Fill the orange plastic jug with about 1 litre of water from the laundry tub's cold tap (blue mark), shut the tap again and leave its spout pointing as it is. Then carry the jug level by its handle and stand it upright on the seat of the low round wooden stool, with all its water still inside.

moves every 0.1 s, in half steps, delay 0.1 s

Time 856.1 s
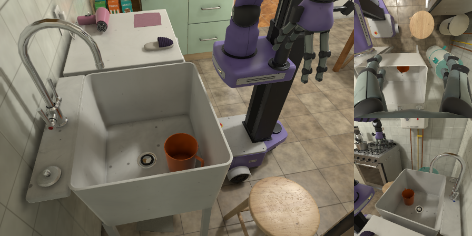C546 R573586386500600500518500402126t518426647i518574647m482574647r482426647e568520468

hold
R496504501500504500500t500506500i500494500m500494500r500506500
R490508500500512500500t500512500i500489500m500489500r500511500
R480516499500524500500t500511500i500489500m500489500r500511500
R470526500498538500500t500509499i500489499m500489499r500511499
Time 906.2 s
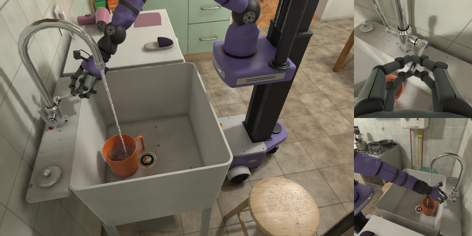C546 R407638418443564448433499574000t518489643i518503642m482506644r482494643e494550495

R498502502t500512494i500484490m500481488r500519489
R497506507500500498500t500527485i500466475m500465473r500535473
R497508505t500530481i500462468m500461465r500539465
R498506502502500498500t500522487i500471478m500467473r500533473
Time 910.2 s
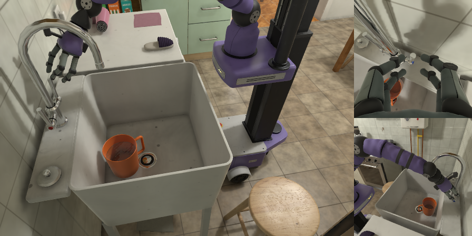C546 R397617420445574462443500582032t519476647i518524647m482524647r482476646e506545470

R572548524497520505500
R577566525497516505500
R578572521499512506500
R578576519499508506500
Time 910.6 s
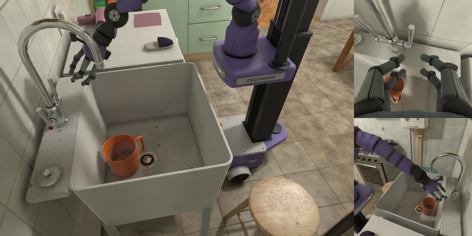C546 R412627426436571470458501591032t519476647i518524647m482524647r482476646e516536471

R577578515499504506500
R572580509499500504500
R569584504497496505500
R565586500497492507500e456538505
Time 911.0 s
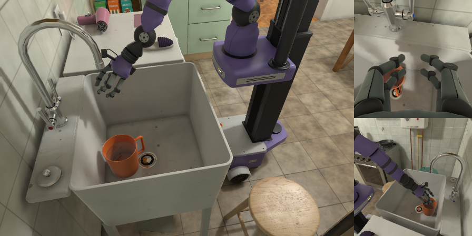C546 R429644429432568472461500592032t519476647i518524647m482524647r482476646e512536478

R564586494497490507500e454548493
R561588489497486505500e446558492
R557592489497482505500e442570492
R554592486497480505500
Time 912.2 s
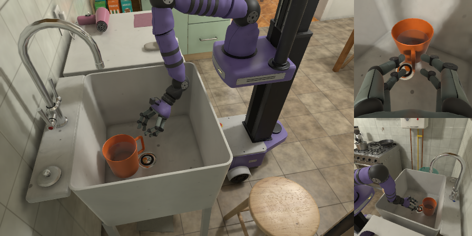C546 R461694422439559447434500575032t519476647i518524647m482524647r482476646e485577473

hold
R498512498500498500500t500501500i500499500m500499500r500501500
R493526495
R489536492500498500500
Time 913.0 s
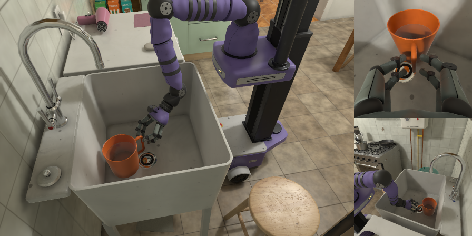C546 R458704419440559446433500574026t519480647i518522647m482521647r482478646e483586472

Rt500509497i500487496m500486495r500512496
Rt499500500i500499500m500499500r500501500
Rt500500501i500500501m500500501r500500501
Rt500501502i500504502m500500503r500500503
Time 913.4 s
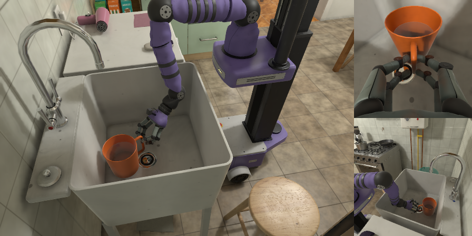C546 R458706419440559446433500574011t519487645i518513645m482512644r482487644e483588471

Rm500497501r500503501
Rt500505500m500495500r500504500
Rt500506500i500501500m500494500r500506500
Rt500506500m500495500r500505500
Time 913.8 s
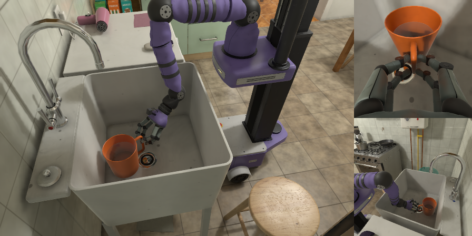C546 R458706419440559446433500574013t519488647i518517647m482512647r482487647e483588471

Rt500505500m500495500r500505500
Rt500504500m500499500r500506500
Rt500507497i500492497m500490496r500509496
Rt500519489i500472487m500472483r500526484
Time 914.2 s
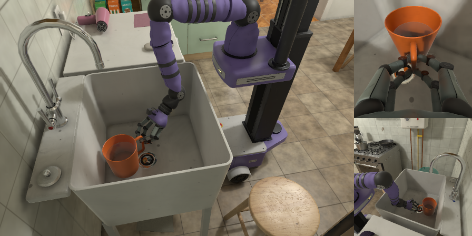C546 R458705419440559446433500574008t519493647i518517647m482509648r482492647e483588471

Rt500530479i500459473m500457467r500538469
Rt500533475i500459470m500453460r500541465
Rt499532476
hold
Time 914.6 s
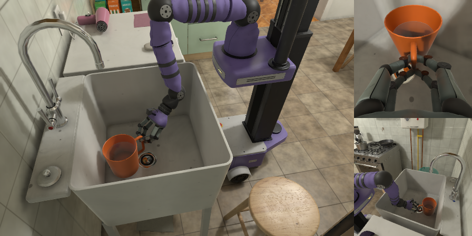C546 R458706419440560447433500574000t519496646i518510644m482509647r482496645e483588471

hold
hold
hold
hold
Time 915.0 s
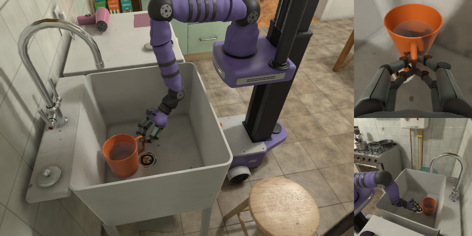C546 R458706419441561447433499574000t519496645i518510644m482509647r482496645e483587471

R500496498
hold
hold
hold
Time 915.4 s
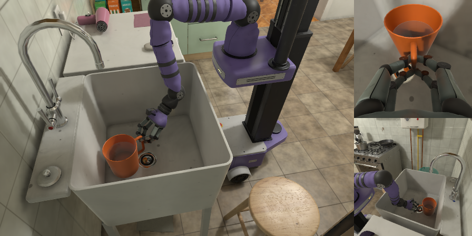C546 R458706419441561447433499574000t519496645i518510644m482509647r482496645e484587471

R502490500493498505500
R502480500491498507500e500498500
R500468500491500509500e502490500
R500460500490500512500
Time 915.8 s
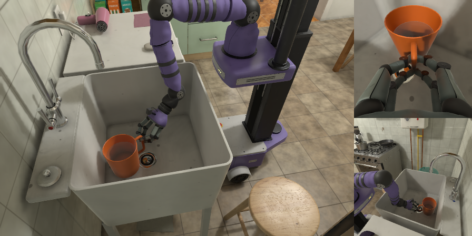C546 R458704419441560446433500574000t519496646i518511645m482509647r482496645e484586471

R500454502488500512500
R500458502490500512500
R500466500490500512500
R500476500
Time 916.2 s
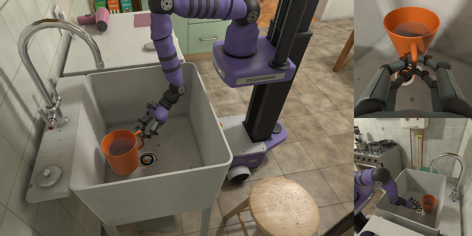C546 R458697419439556444433500574000t519496645i518511645m482509647r482496645e484581472

R500486502
R502490500493500507500
R502494500
hold
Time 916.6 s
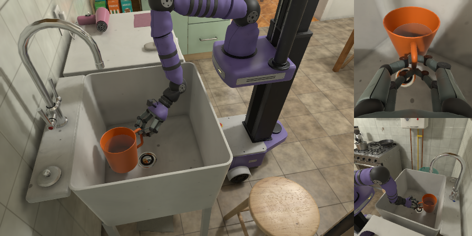C546 R458694419438555444433500574000t519497645i518511645m482509647r482496645e485579473

hold
R500492500493500509500
hold
hold
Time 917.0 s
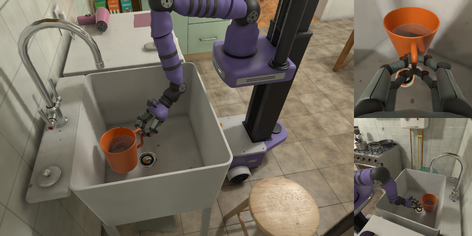C546 R458694419438554443433500574000t519497645i518511645m482509647r482496645e484580473

hold
R504484499
R506470499
R507454495
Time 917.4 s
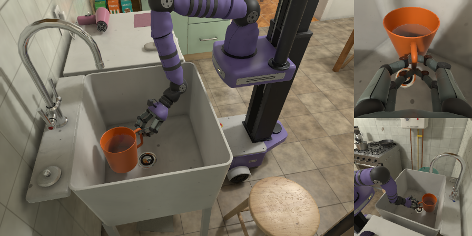C546 R458693419438554443433500574000t519496646i518511645m482509647r482496645e485579473

R509440493495500505500
R512424488497500505500
R516410483496500503500
R521402477496498503500e552412498
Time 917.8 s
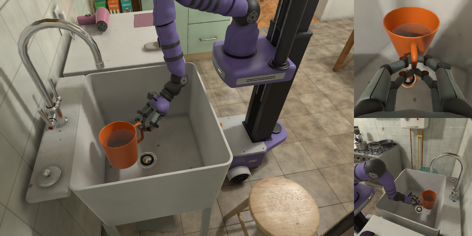C546 R460681417438555444433500574000t519496645i518511645m482509647r482496645e489567474

R522400472497498505500e560410497
R525400466497498505500e563420501
R527402462e565426502
R530404457495498505500e569434500
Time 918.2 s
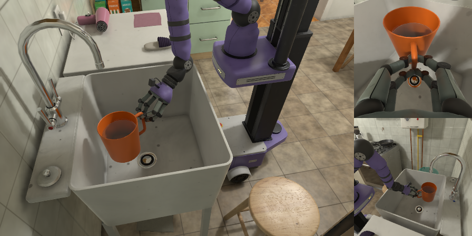C546 R465661411440558444432500573000t519497645i518511645m482509647r482496645e503546474

R534408455e569440500
R537412450495498507500e569450500
R539414448495496507500
R545416449493494507500
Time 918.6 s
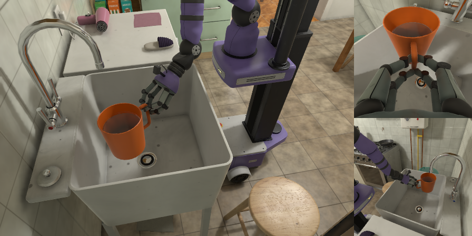C546 R473641400442559444431500572000t519497645i518511645m482509647r482496645e520531474

R551420450493494507500
R560428453495494507500
R566432454495494507500
R575438458493494507500
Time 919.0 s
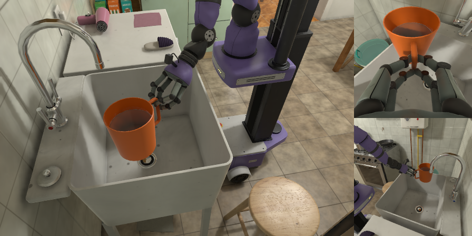C546 R484625389444559441427500569000t519497645i518511645m482509647r482496645e536523475

R581444462493492507500
R588454467495490505500
R593460470495490505500
R595468474493490507500
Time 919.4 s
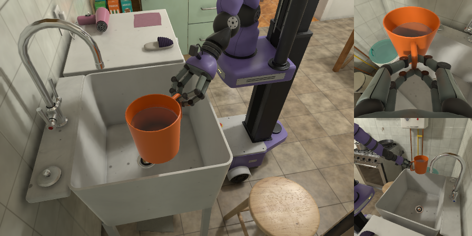C546 R502614380448559438423500564000t519497645i518511645m482509647r482496645e548519477

R598474477493488507500
R601482483495488505500
R603486487495488505500
R601490487493488505500
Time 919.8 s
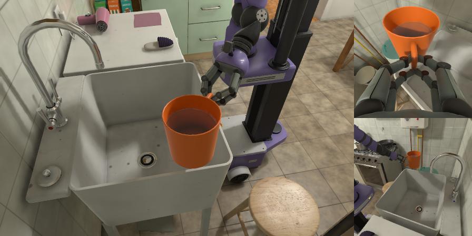C546 R524610375454558433418500557000t519497645i518511645m482509647r482496645e556517478

R601492489493488505500
R602496491493490505500
R602502491493490505500
R600510493492488503500
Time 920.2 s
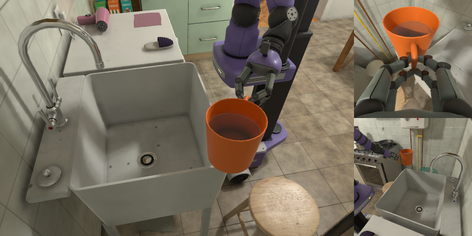C546 R547610372460558429413500550000t519497645i518511645m482509647r482496645e560517476

R599518497492488503500
R595528500492488503500
R591538502492488503500
R586548505493488505500
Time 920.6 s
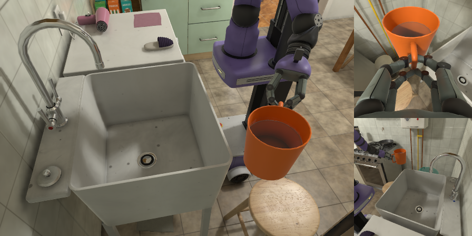C546 R569616371466558426409500542000t519497645i518511645m482509647r482496645e562520469

R580556510493490505500e522534432
R571566514492492503500e527542425
R561574515492492503500e527550421
R551580519492492503500e525558421
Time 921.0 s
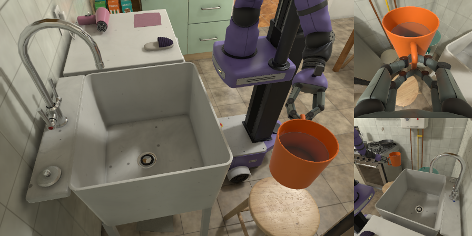C546 R588630373472558424406499534000t519497645i518511645m482509647r482496645e567527454

R544584522492494501500e527566423
R538586523492494501500e531570425
R532588524490496503500e537578426
R528590524490496503500e540586431
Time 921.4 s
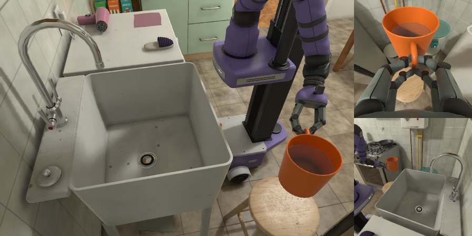C546 R598650377476558422404500529000t519497645i518511645m482509647r482496645e572542437

R526590524492496503500e541590439
R524590525492496503500e540592445
R524590525492496503500e544598453
R526590524492496501500e547598463
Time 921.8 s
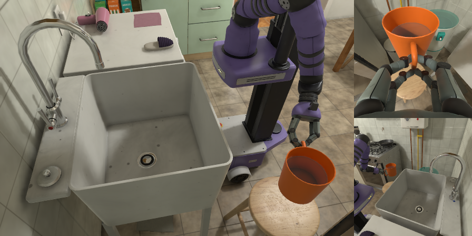C546 R604672382479558422403499526000t519497645i518511645m482509647r482496645e580561423

R526590524490496501500e548600469
R526590526490496501500e549602476
R524590525492496503500e549602487
R522586523492496503500e544596493
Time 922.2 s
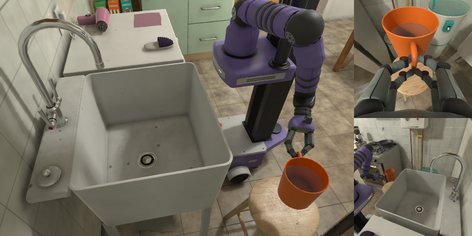C546 R610694387481558421403500523000t519497645i518511645m482509647r482496645e589583417

R519580517
R514574514492498501500
R510568511492498501500
R505558507
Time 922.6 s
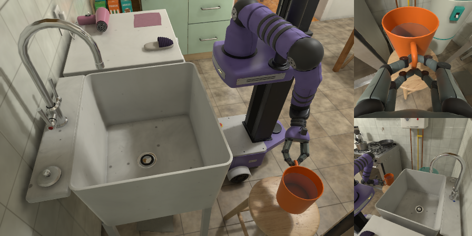C546 R614713390483558421402499520000t519497645i518511645m482509647r482496644e596603416

R503548506e515554508
R503534504e511538506
R501520504e511528506
R500506502e511512504
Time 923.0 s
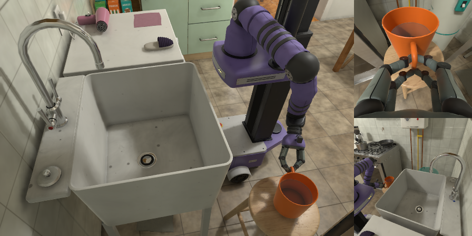C546 R615726391483558421402499520000t519497645i518511645m482509647r482496644e598615417

Re511508504
hold
hold
R500496502490498501500
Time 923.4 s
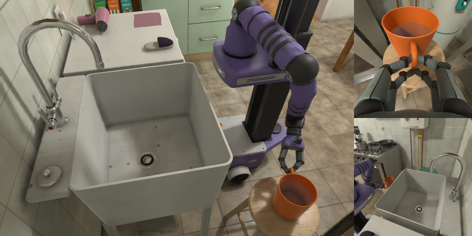C546 R615727391483558421402499520000t519497645i518511645m482509647r482496644e598616417

R500500502
R500504502492500501500
R500504500
R500504500
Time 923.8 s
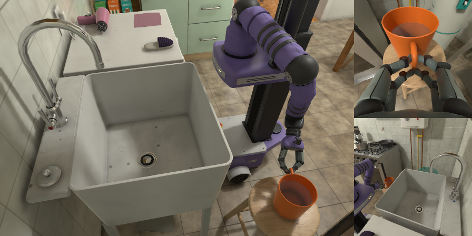C546 R615728392484558420402499519000t519497645i518511645m482509647r482496644e598617418

R500504502
R500506502492500499500
R500506502
R500506502
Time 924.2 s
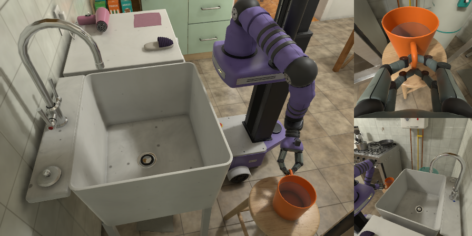C546 R615731391484558420402500519000t519497645i518511645m482509647r482496645e598619418

R500508502
R500494502
R498492500
hold
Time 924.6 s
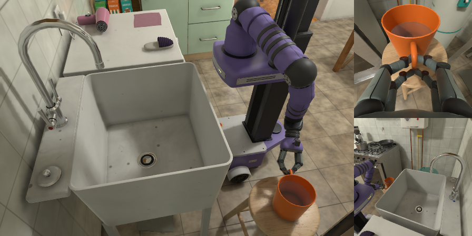C546 R615731392484558420402500520000t519497645i518510645m482509647r482496645e599620418

hold
hold
hold
R500498500
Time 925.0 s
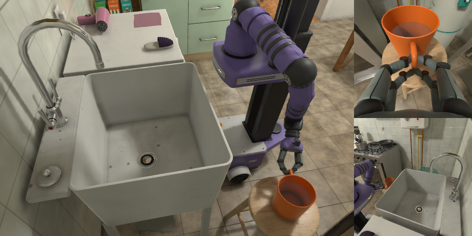C546 R615731392484558420402500519000t519497645i518510645m482509647r482496645e598620418

R500506498500500500500t499529478m500453461r500540467
Rt499520486i500470480m500464474r500529479
Rt499498497i500493495m500489492r500504495
Rt499483502i500510502m500510499r500484502
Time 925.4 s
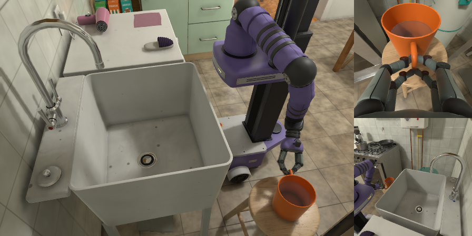C546 R616731391484560421402499519000t519497645i518510645m482509647r482496645e598619418

Rt500481502i500514502m500514500r500481503
Rt500482502i500515503m500517502r500480504
Rt500493500i500508501m500509501r500491501
Rt500499500i500502500m500502500r500498500
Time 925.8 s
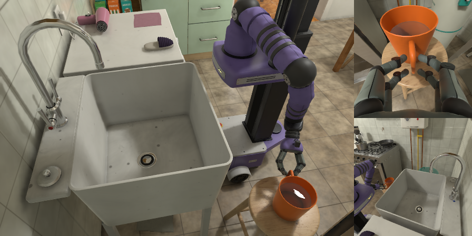C546 R615732391484558420402500520027t519478647i518521646m482520646r482480646e598620418

R500498502t500499500i500503500m500503500r500497500
R501488508t500494500i500507500m500508500r500493500
R502474516
R504454524m500505500
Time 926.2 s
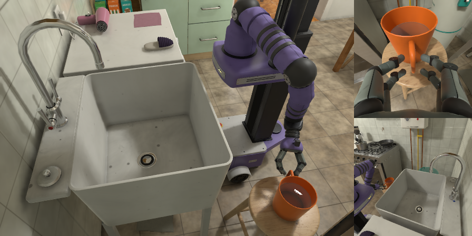C546 R615731392484558420402500519035t518474647i518526647m482525647r482474647e598619418

R507440531t500498500
R507436533
R507438531
R504452524
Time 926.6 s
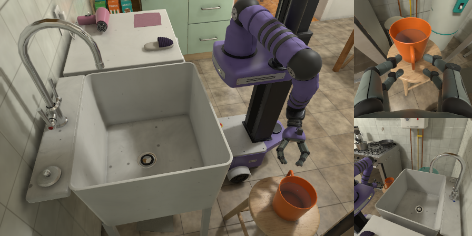C546 R617719398484558420402500519044t518470646i518530647m482530647r482470647e599610417

R502468516
R501484508
hold
hold
